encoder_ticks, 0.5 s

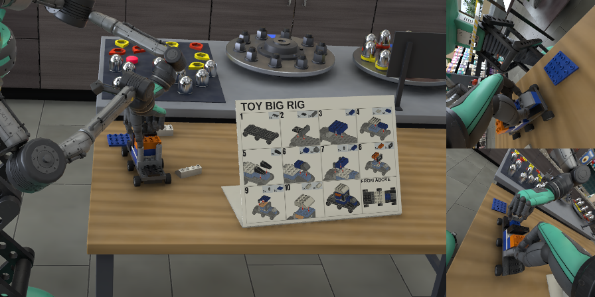R joints 38 25 -50 105 54 -71 -18, 420 31 108, 1 0 -100, 31 95 0, 0, tips 15 40 124, 17 51 125, 6 44 70, -9 40 63, -21 39 57. L joints 64 43 -78 78 112 -91 -146, 421 152 70, 8 -40 -91, 98 20 -1, 15, tips 15 -26 124, 15 -67 126, 6 -45 63, -10 -42 56, -22 -42 51. Torso joints 306. Base. Camera 350 -1650 969, 15 88 -46, 99 -12 8
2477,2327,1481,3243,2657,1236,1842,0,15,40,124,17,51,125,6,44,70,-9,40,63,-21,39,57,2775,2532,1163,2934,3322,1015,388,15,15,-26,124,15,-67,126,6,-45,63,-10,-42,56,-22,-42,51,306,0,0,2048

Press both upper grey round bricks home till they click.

2473,2321,1476,3227,2652,1246,1835,1,15,44,123,17,48,124,6,44,69,-10,41,61,-21,40,56,2775,2531,1163,2932,3323,1014,387,0,17,-39,121,17,-54,122,6,-45,63,-10,-42,57,-22,-42,51,306,0,0,2048
